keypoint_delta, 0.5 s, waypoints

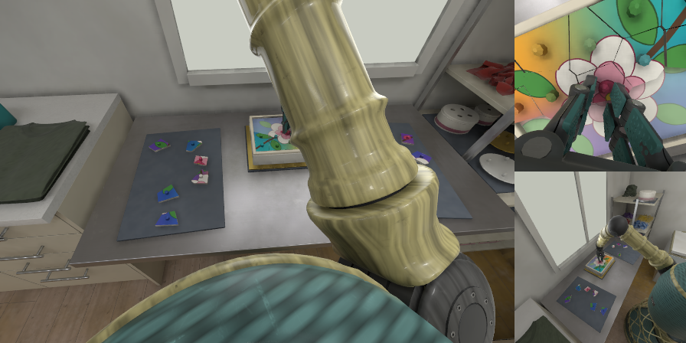R 132 551 687, 1 100 1, -85 0 53, 21. Base. Head -32 50. Camera 1430, 0 77 64, 100 0 0

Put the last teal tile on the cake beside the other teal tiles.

R464456500502500504499499498 B500500500
